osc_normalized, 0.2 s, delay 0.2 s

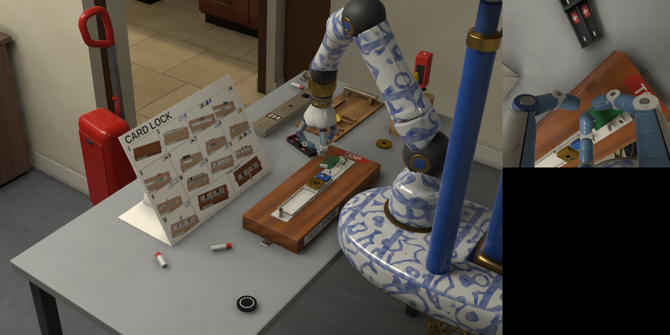R 428 -142 72, 0 0 -100, -97 -26 0, 19, tips 0 -18 132, 15 9 133, -15 9 133. Base. Camera -417 1313 1151, 49 -66 -56, -80 -60 0

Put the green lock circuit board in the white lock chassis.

[-0.033, 0.025, 0.014, 0.017, 0.057, 0.325, 0.72, 0.000, 0.000, 0.000, 0.000, 0.000, 0.000, 0.000, 0.000, 0.000, 0.000, 0.000, 0.000]
